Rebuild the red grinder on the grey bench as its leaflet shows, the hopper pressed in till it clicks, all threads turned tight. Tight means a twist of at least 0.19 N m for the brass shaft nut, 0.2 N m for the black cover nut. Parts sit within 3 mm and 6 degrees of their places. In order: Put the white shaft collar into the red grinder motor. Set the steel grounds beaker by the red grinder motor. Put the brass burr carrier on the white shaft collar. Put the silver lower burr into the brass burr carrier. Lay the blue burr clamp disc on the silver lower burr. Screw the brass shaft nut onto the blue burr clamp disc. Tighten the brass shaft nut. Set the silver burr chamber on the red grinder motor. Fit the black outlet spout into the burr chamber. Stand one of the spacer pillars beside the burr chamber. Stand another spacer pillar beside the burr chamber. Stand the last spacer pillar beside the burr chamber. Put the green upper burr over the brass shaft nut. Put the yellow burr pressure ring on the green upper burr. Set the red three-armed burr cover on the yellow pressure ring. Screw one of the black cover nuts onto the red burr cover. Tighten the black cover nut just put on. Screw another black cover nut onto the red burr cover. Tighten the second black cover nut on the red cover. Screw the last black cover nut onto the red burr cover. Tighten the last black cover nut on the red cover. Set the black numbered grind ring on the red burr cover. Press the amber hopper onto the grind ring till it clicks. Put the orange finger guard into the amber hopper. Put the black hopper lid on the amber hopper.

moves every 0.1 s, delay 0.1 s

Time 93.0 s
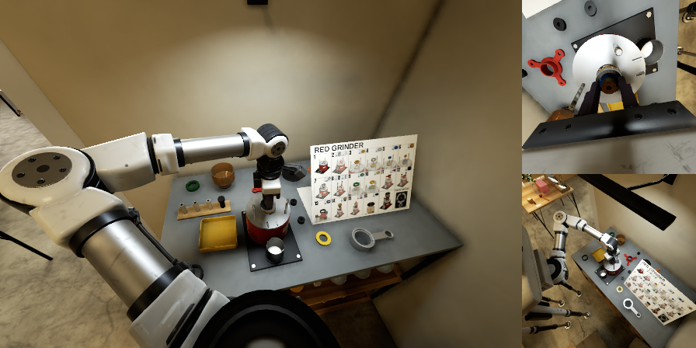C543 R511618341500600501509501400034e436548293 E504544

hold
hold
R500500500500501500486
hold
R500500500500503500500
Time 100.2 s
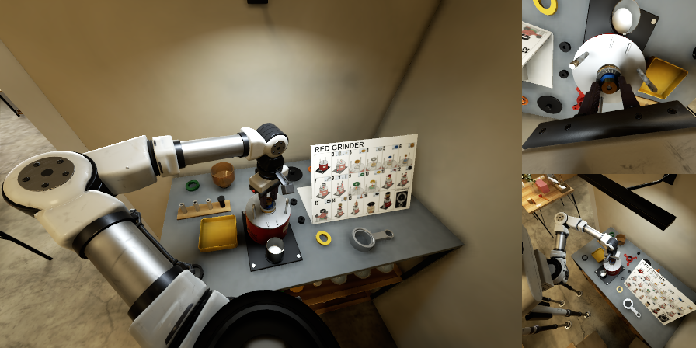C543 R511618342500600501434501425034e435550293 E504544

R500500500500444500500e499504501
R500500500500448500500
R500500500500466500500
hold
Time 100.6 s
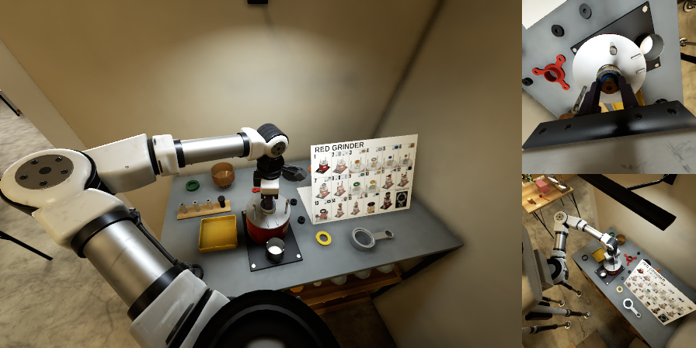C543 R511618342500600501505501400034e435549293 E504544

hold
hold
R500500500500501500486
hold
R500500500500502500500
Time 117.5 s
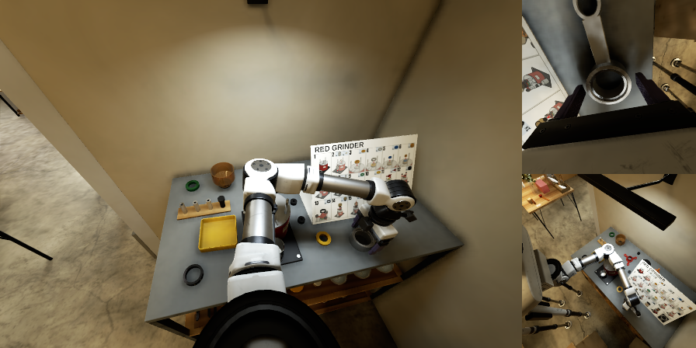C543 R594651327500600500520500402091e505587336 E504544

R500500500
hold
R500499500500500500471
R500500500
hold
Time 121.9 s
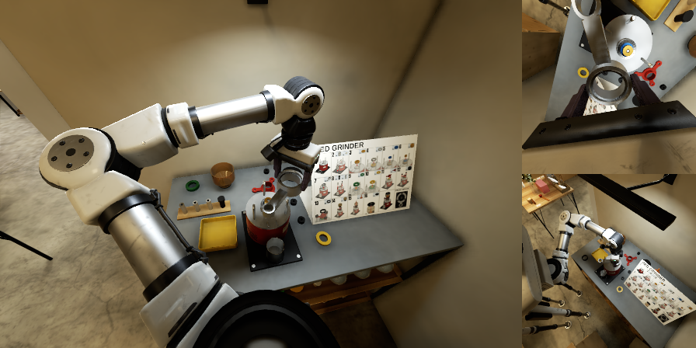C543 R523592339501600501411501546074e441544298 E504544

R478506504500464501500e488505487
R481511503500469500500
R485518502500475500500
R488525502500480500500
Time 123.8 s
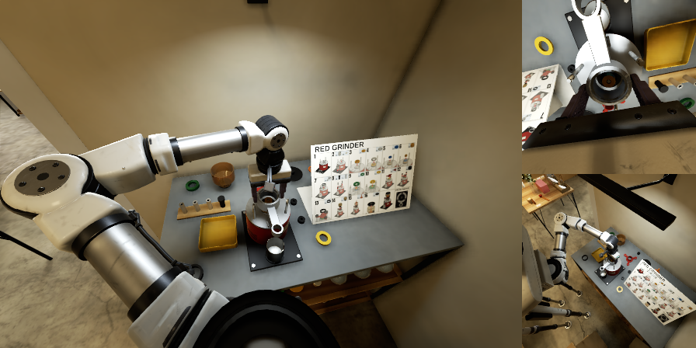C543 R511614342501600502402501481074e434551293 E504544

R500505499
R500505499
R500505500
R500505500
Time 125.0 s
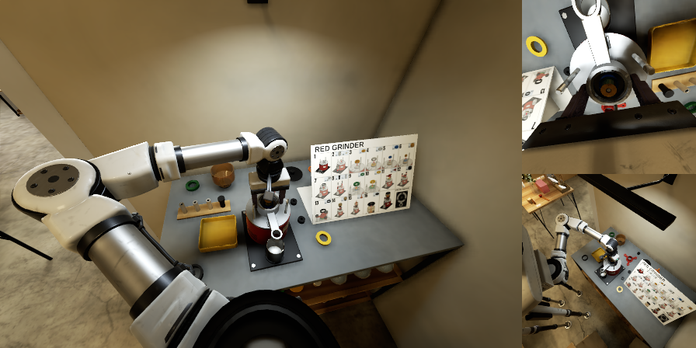C543 R511621342501600502402501481074e434554294 E504544

hold
hold
R500501500500500500512
hold
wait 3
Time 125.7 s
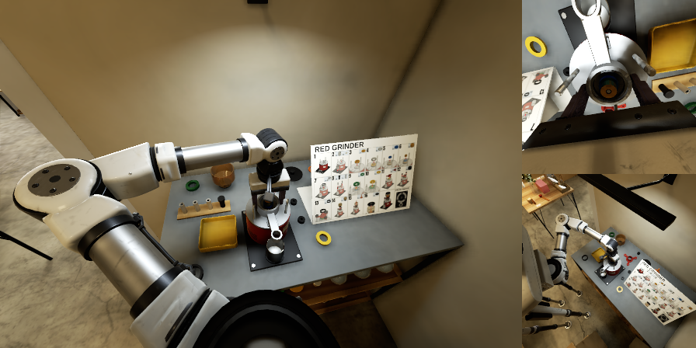C543 R511621342500600502402501481079e434554294 E504544

hold
R500496500
R500490500
R498480501
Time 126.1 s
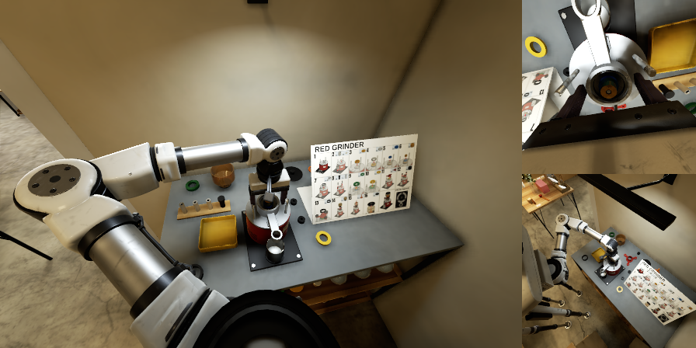C543 R511620342501600502402501481086e434553294 E504544

R496469502
R487464508
R473466515
R462476521e491501486
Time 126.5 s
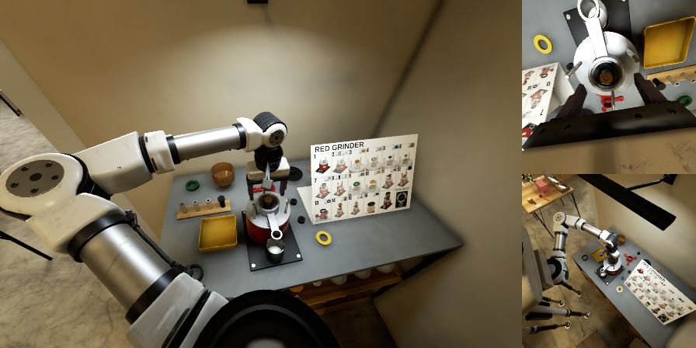C543 R507607344501600502402501481086e433548289 E504544

R456489525
R452502527499500500500
R450511528
R451518527
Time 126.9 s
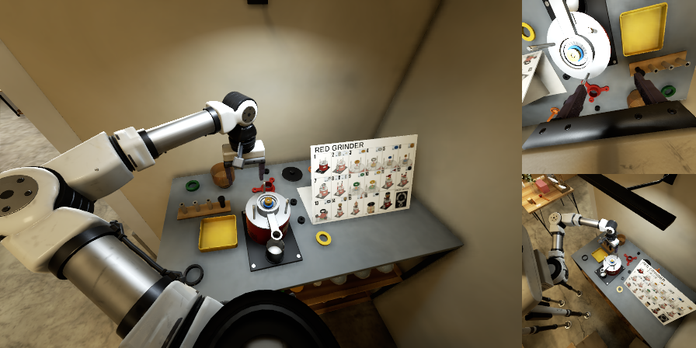C543 R491604353501600501402501481086e430551286 E504544

R454527525
R462533521500500501500
R472536516
R481538511
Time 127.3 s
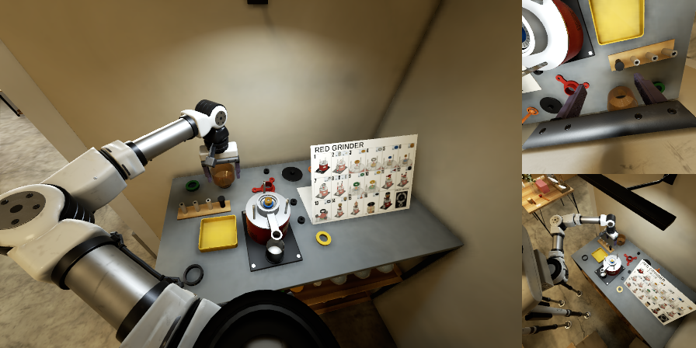C543 R472614363501600500402501481086e427559285 E504544

R488539507
R493534504
R497525502
R499516501
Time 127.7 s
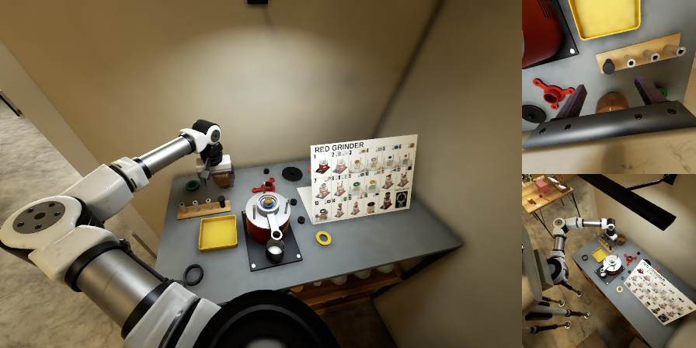C543 R465631367501600500402501481086e426567286 E504544

R500509500
R500504500
R500501500
hold
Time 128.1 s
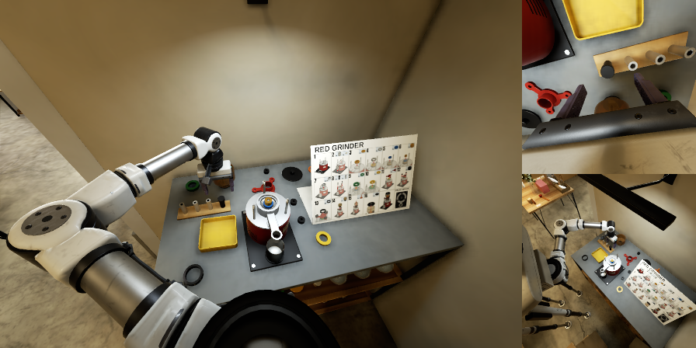C543 R465634367500600500402500481086e426569286 E504544

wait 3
R500500500500500500460
R500501499500500500460
R501503498500500500460
R501507496
R501514494500500500469
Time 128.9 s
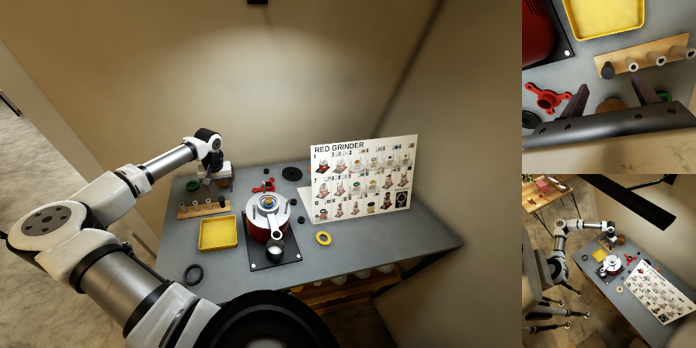C543 R466636366500600500402500481061e426569285 E504544

R501519494
R501517496
R501512498
R500506500
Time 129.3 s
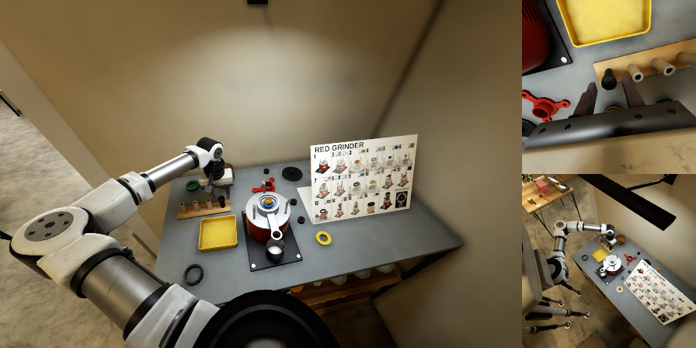C543 R466642365500600500402500481045e425572285 E504544

hold
hold
hold
R500500500500500500471
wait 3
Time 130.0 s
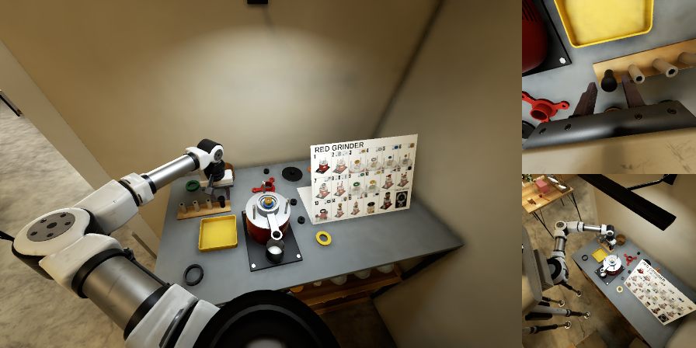C543 R466643365500600500402500481044e425573285 E504544

hold
hold
hold
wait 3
R500493500
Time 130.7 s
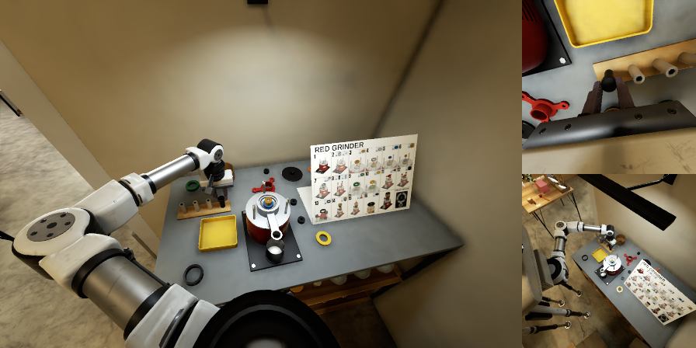C543 R466643365500600500402500481025e425573285 E504544

R500484500
R500469500
R501456499e501481497
R504443497e502475496
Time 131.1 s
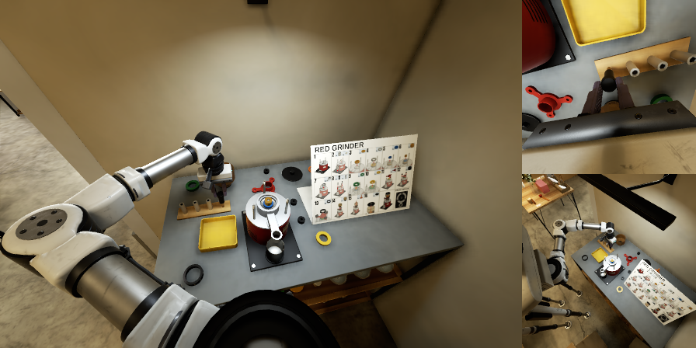C543 R466631365500600501402500481025e425567284 E504544

R509437492
R517437484
R524443476
R532452469499499500500
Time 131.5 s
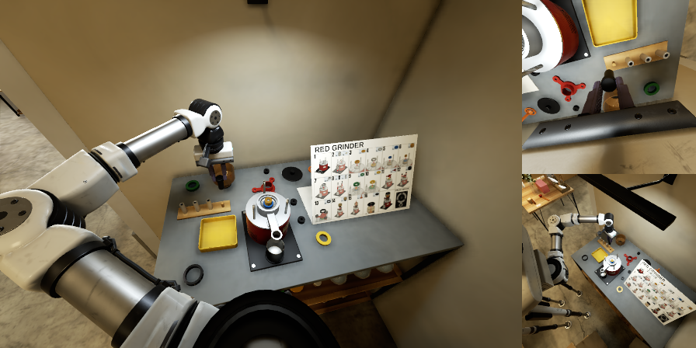C543 R473605358500600501402500481025e427553280 E504544

R539460463
R544469458
R546477455500500499500
R548486453e504487495
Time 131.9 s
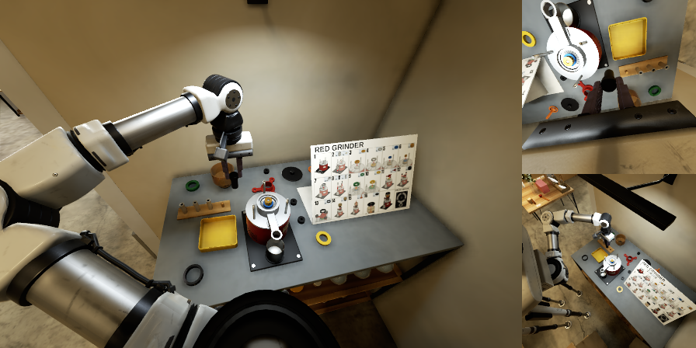C543 R488592343499600501402500480025e428545277 E504544

R548492453e502502507
R544501457e503506513
R538509463e505500512
R530516470e505502513
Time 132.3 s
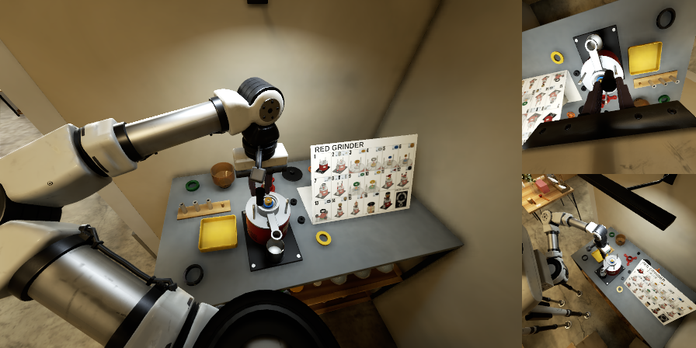C543 R508591323500600501402500480025e430543278 E504544

R523521477e502516519
R516527485e501520518
R511530490e501514512
R507528493e500509507
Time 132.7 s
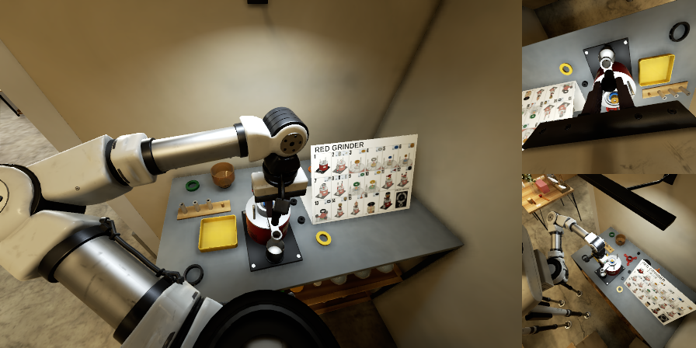C543 R516601316500600501402500480025e431548285 E504544

R503522496e499508504
R501514499
R501508500
R500503500
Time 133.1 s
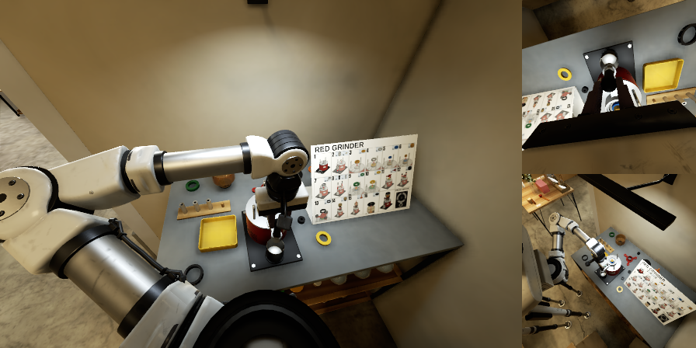C543 R517608315501600501402501480025e431550286 E504544

hold
hold
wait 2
R500501500
R499504501501500500500
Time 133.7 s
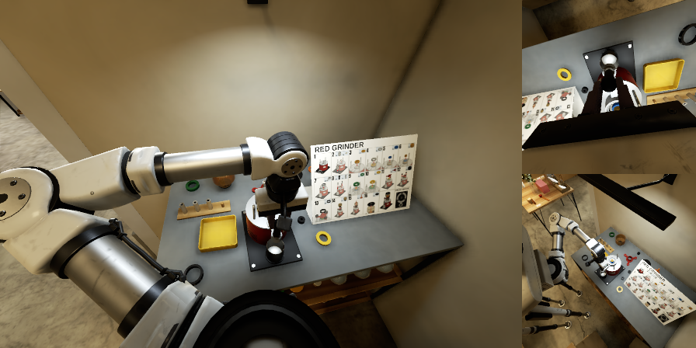C543 R517608315501600501402501480025e430551286 E504544

R499506501
R500506500
R500506500
R500506500
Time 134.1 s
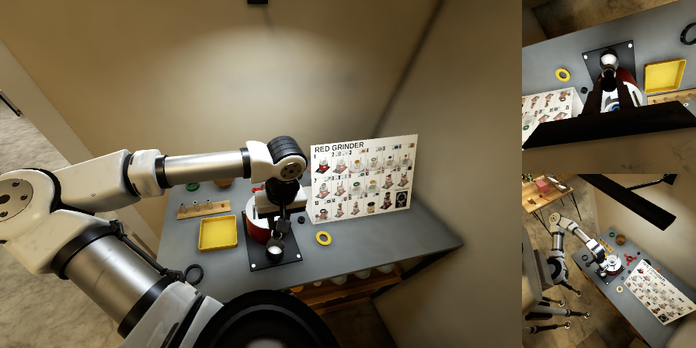C543 R516611315500600502402501480025e430552286 E504544

R500505500
hold
hold
R500503500
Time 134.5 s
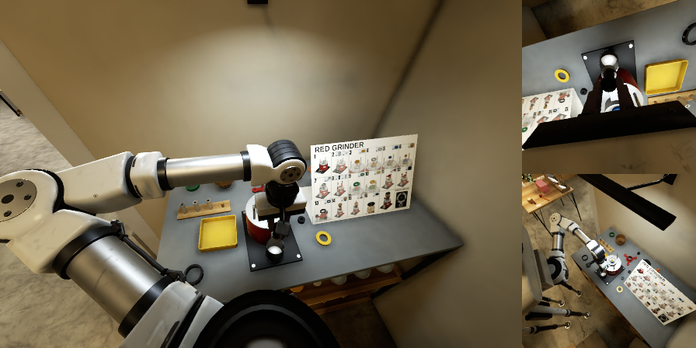C543 R516612315501600502402501480025e430552287 E504544

R500507500
R500512500
R500516500
R500515500
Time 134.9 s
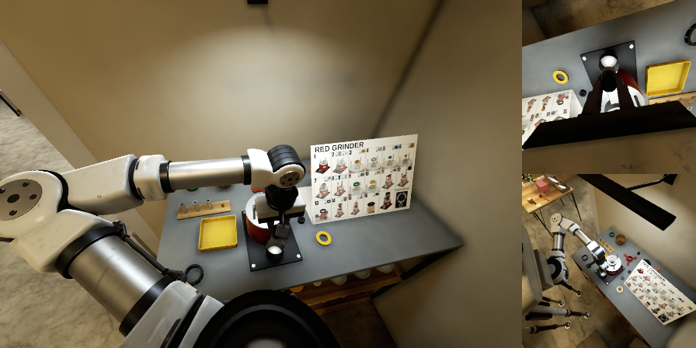C543 R516617315500600502402501480025e430554287 E504544

R500512500
R500507500
R500504500
hold
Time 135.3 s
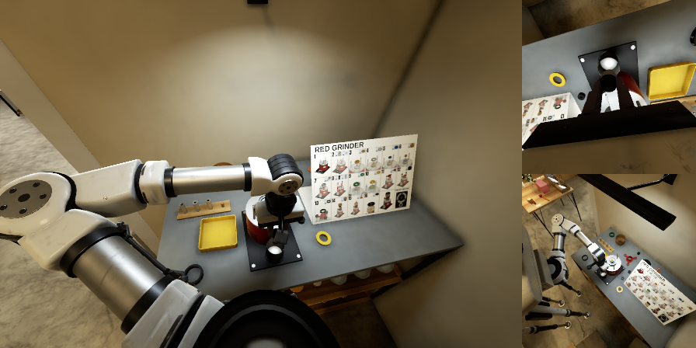C543 R516621315500600502402501480025e430555288 E504544

hold
R500500500
hold
R500500500500499500515
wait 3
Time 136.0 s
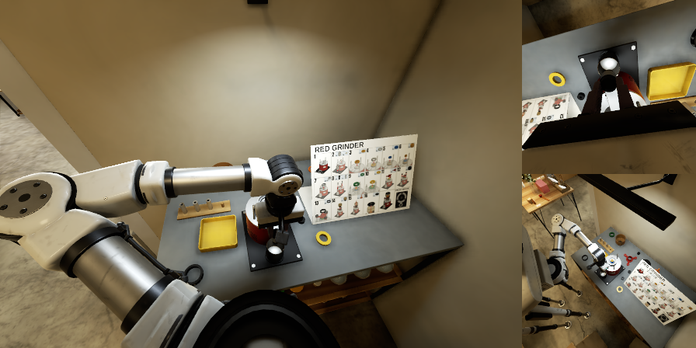C543 R516621315501600502402501479037e430555288 E504544

R500499500
R500494500
R499486501
R494474505
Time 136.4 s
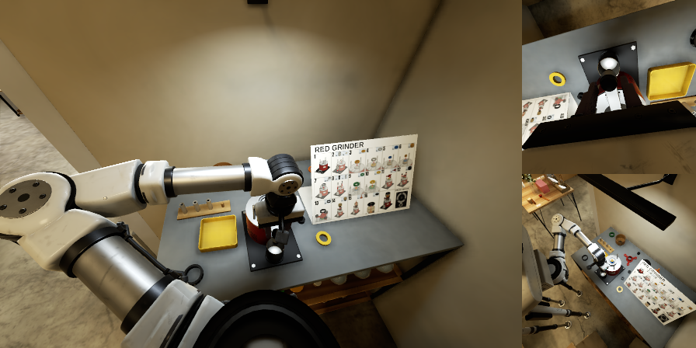C543 R516619315501600502402501479040e430554287 E504544

R486465511
R473467521e489500479
R460475531
R452486537
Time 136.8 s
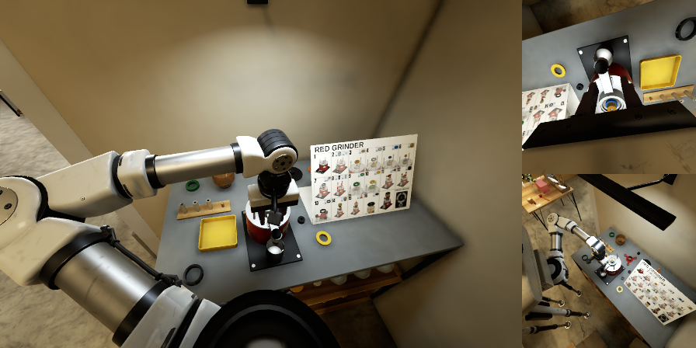C543 R508606322501600502402501479040e426553279 E504544

R449495539
R449503540
R448507540
R448511541500501501500
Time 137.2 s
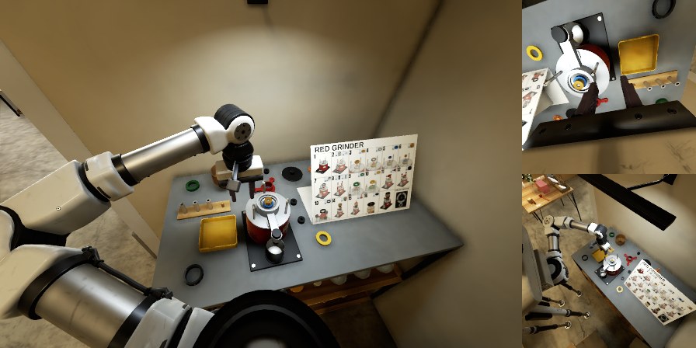C543 R487604338501600501402501479040e423558274 E504544

R448515540
R451521538500500501500
R455526535
R463531529500500501500
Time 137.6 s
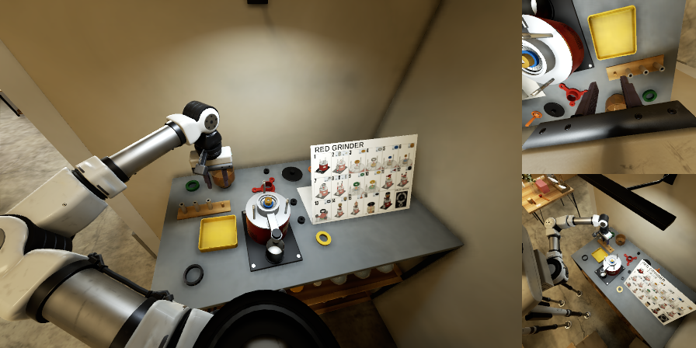C543 R466611354501600500402501480040e422564276 E504544

R472534522
R480538515
R486539511e500521505
R493532507e500520504
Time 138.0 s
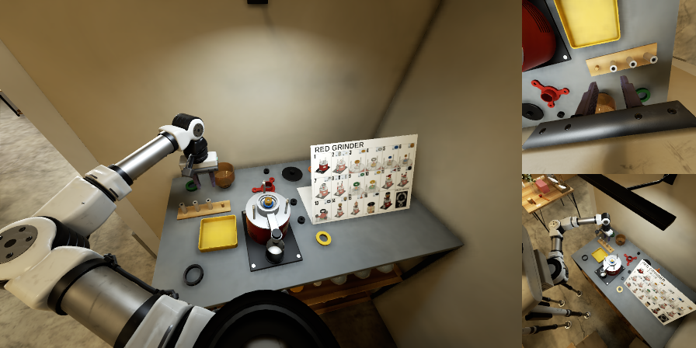C543 R455625363501600500402501480040e422572279 E504544

R497523503
R499514500
R500508500
hold
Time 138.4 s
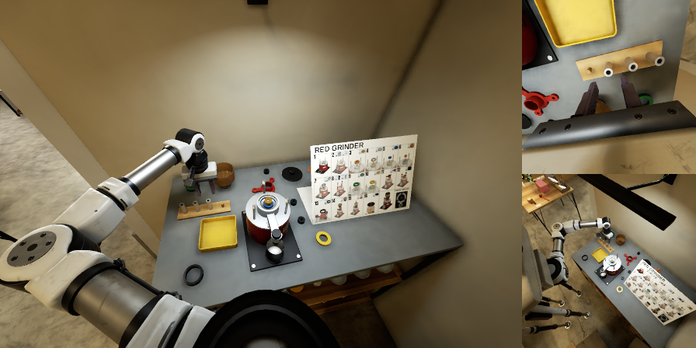C543 R453634364500600500402500480040e422576279 E504544

hold
hold
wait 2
R500503498499500500495
R500506497
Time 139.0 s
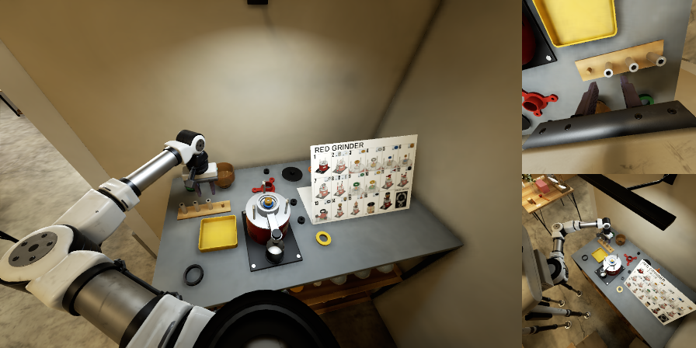C543 R453634364500600500402500480040e422576279 E504544

R500512495
R500517495
R501519496
R501519499
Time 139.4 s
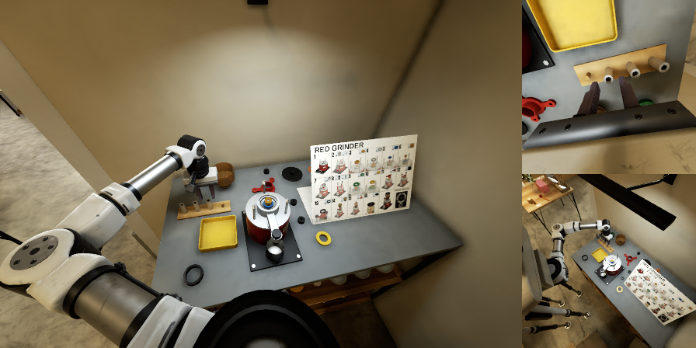C543 R453639362500600500402500480035e422578278 E504544

R500515500
R500509500
R500504500
hold
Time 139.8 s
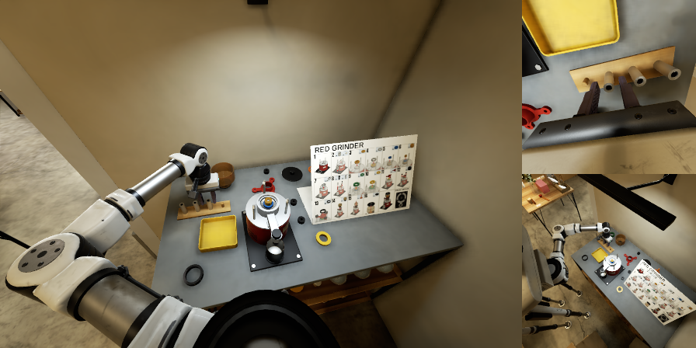C543 R453646362500600500402500480035e422582278 E504544

hold
R500500500500500500465
hold
hold
hold
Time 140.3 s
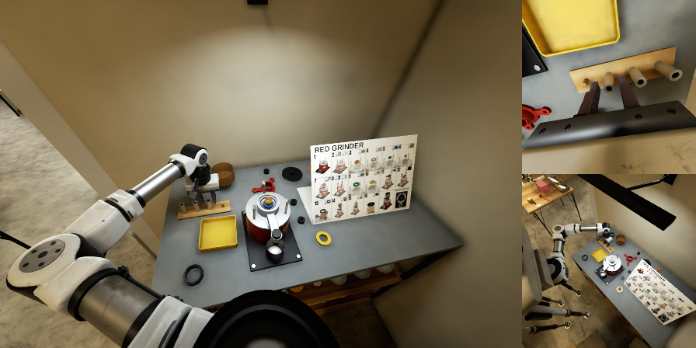C543 R453646362500600500402500480020e422582278 E504544

hold
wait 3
R500494500
R500486500
R500473500
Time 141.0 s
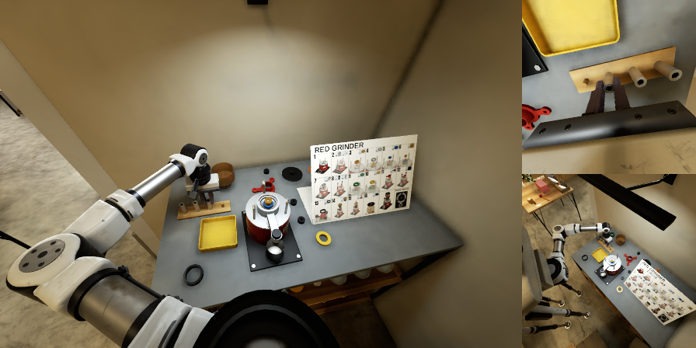C543 R453644362500600500402500480017e422580278 E504544

R502462500
R514455498
R528452497
R540454496500500500500
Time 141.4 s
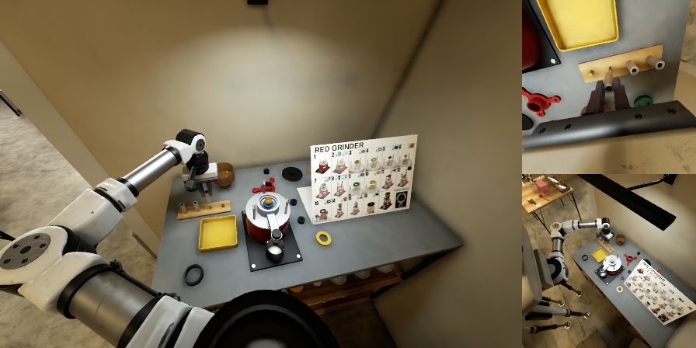C543 R457628361500600500402500480017e423571279 E504544

R546458496
R548463495
R548466495
R545469495e513485519
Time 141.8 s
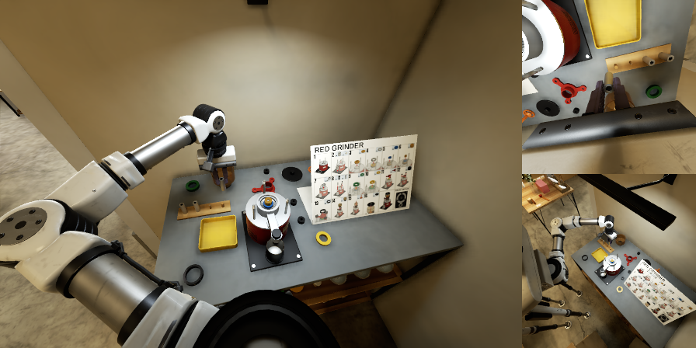C543 R474612360500600500402500480017e426563284 E504544

R541472496
R540476496
R540478496500500500500
R538482496
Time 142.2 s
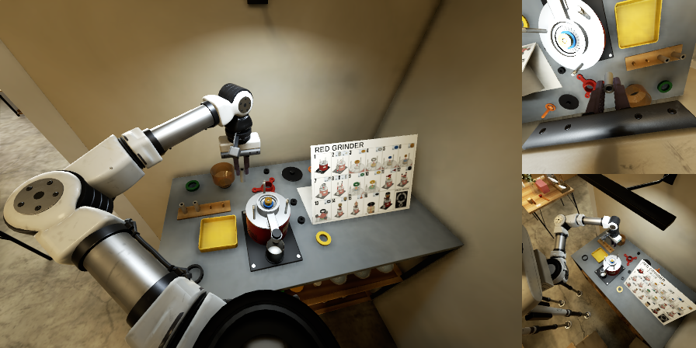C543 R494599357500600500402500480017e434554294 E504544

R533487496
R523497497
R514505499
R507507500
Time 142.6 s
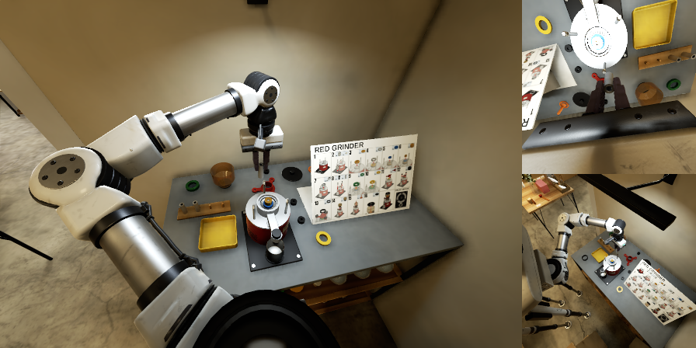C543 R507595356500600500402500480017e438552299 E504544

R503505500
hold
hold
R499500500
